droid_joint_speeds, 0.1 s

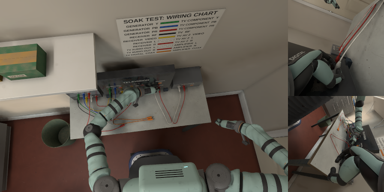R joints 81 126 -107 129 152 -26 -105, 342 -401 124, 39 -12 -91, 28 96 0, 8, tips 15 25 90, 15 55 92, 5 37 62. L joints 68 32 -64 73 117 -30 -67, 595 -47 64, 41 -37 -84, 6 92 -38, 0, tips 19 -31 89, 16 -49 92, 5 -38 53. Torso joints 200. Base. Camera 226 63 1218, 28 -3 -96, -11 -99 0

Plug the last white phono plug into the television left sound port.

[0.00, 0.01, 0.00, 0.01, 0.00, 0.00, -0.01, 0.90, 0.000, 0.000, 0.000, 0.000, 0.000, 0.000, 0.000, 0.000, 0.000, -0.02, 0.09, -0.09, 0.20, -0.13, 0.14, 0.13, 1.00, 0.008, 0.064, 0.053, -0.019, -0.060, 0.069, 0.000, 0.000, 0.000, 0.000, 0.000, 0.000, 0.00]
